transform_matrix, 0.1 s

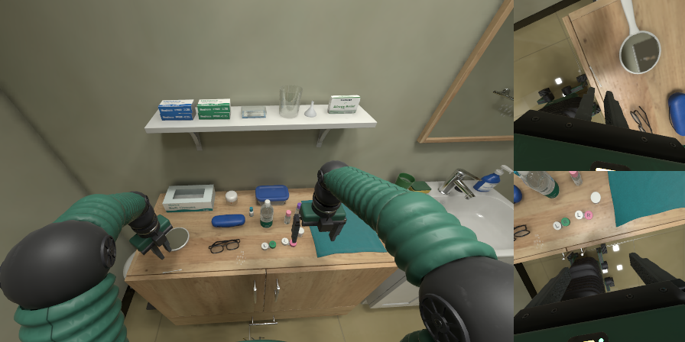R 438 -196 1073, 0 0 -100, 0 -100 0, 110. L 467 307 965, 0 0 -100, 83 -56 0, 20. Base. Head -3 41. Camera 117 -3 1642, 75 -4 -66, -5 -100 0
right matrix: 1.000 0.000 -0.002 0.438 0.000 -1.000 0.000 -0.196 -0.002 0.000 -1.000 1.073; gripper: 0.110
left matrix: 0.555 0.832 -0.003 0.467 0.832 -0.555 -0.003 0.307 -0.004 0.000 -1.000 0.965; gripper: 0.020
base: 0.000 0.000 0.000
head: -0.047 0.723

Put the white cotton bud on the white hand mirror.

right matrix: 1.000 0.000 -0.001 0.438 0.000 -1.000 0.000 -0.196 -0.001 0.000 -1.000 1.073
left matrix: 0.418 0.908 -0.003 0.463 0.908 -0.418 -0.004 0.310 -0.005 -0.001 -1.000 0.949
base: 0.000 0.000 -0.001
